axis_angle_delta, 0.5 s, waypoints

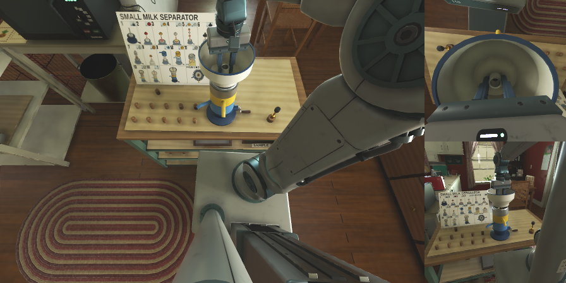R 395 131 295, -1 -1 -100, -21 98 0, 27. Base. Head 3 69. Camera -20 153 678, 36 2 -93, 5 -100 0

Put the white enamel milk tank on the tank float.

position: 0.1 0.0 -1.9; gripper: 1.7
